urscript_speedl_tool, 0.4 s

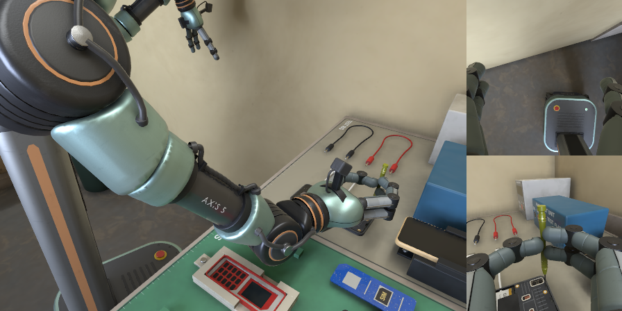R 253 311 429, 87 1 49, 49 -1 -87, 0, tips 0 -9 130, 12 6 132, -12 7 132. L -96 238 1097, 31 93 20, 54 0 -84, 126, tips 0 75 145, 12 -74 147, -12 -74 147. Base. Camera 398, 0 51 86, 100 0 0

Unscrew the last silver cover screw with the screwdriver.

speedl(in_tool([0.003, 0.006, -0.005, -1.31, -0.01, 0.01]), a=5) # right
rq_move(255) # right
set_thumb([0.000, 0.000, 0.000]) # right
set_index([0.000, 0.000, 0.000]) # right
set_middle([0.000, 0.000, 0.000]) # right
speedl(in_tool([-0.001, -0.001, 0.000, 0.00, 0.00, 0.00]), a=5) # left
rq_move(0) # left
set_thumb([0.000, 0.000, 0.000]) # left
set_index([0.000, 0.000, 0.000]) # left
set_middle([0.000, 0.000, 0.000]) # left
set_base([0.000, 0.000, 0.000])
